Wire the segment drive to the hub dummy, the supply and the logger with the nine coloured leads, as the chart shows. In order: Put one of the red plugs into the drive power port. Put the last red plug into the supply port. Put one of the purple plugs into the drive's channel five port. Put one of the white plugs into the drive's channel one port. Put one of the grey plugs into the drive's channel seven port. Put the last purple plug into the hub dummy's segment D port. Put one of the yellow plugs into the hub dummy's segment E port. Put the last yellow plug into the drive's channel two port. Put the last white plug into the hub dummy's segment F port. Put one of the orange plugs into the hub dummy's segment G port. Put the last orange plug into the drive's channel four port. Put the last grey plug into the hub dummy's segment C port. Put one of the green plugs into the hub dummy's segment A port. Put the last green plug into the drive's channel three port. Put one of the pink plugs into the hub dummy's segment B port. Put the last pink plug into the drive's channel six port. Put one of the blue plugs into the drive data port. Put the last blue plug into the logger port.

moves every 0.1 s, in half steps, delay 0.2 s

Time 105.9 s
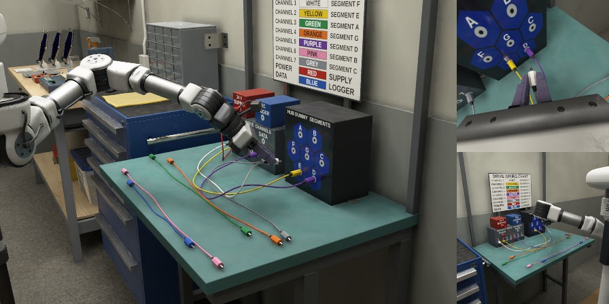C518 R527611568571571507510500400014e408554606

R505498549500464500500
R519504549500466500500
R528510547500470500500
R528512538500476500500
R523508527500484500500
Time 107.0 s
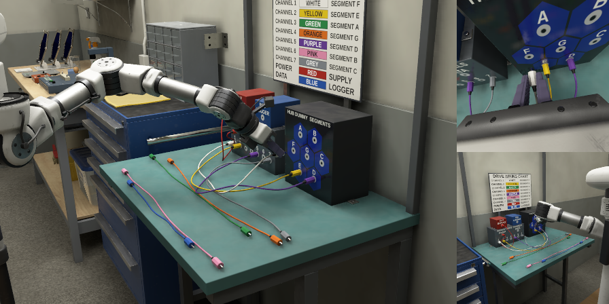C518 R534613584562571533547500412014e416556602

R523502513
R518502509
R514500507
R514498507
R514498509
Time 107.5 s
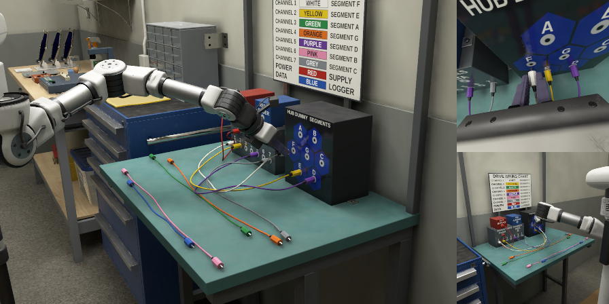C518 R538613587563570534548500412014e419557601

R514500509
R515500510
R517500511
hold
R513500506
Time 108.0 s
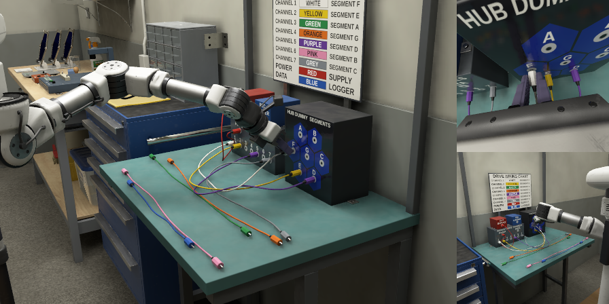C518 R540613588563570534548500412014e420558600

hold
hold
R503500504502500496500
R497498501
R496498500
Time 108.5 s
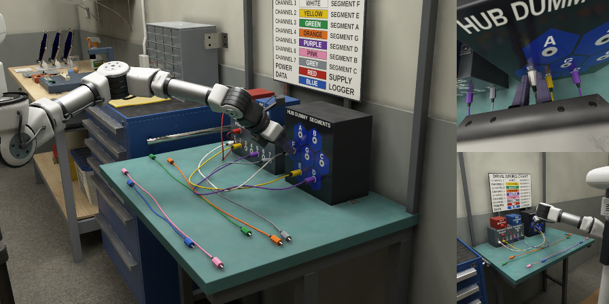C518 R541613589563570534548500412014e421558600

hold
hold
R498498499500498500510
R496498498500498500509
hold
hold
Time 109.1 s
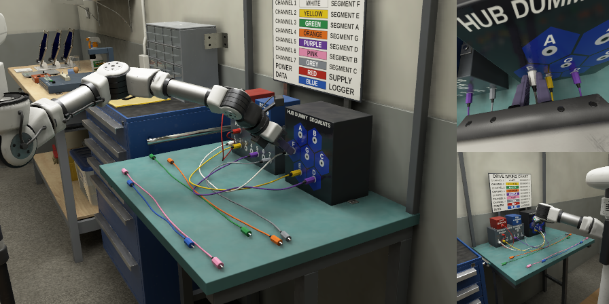C518 R541613589563569534548500412015e420558600

R493492497
R477480487499500502500e486474502
R458468471499508502500
R444466451500518504500
R443474439500528504500
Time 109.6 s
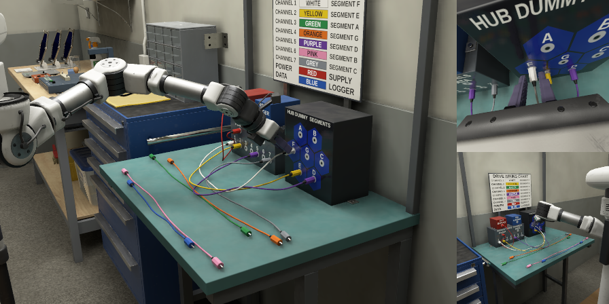C518 R537610586563570534548500412023e419556601

R454486435499534502500e457508526
R468496433500538500500e466532528
R478502431500538500500
R485506430500538500500
R490510429499538502500
